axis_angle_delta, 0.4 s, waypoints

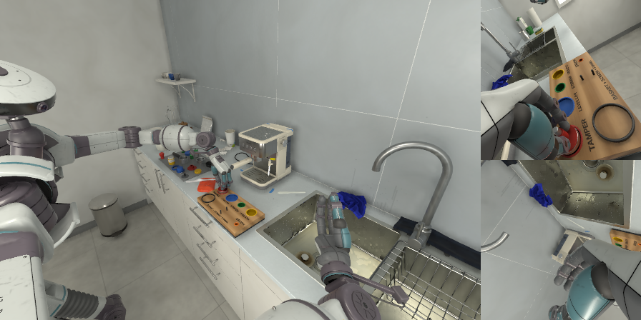R 682 -590 324, 52 48 70, 47 53 -71, 36, tips 21 30 153, 34 86 155, 9 86 155. L 723 11 71, -1 2 -100, -17 98 2, 7, tips 22 -44 153, 34 -73 154, 8 -71 154. Base. Camera 217 -811 696, 55 71 -45, 77 -63 -5

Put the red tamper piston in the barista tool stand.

right position: 0.0 0.0 0.0; thumb: 0.0 0.0 0.0; middle: 0.0 0.0 0.0
left position: 0.0 0.0 -1.3; rotation: -0.28 -0.96 -0.05 0.2; gripper: 0.0; thumb: 0.0 -0.8 -0.2; index: -0.1 0.5 -0.2; middle: 0.0 0.4 -0.2
base: 0.0 0.0 0.0
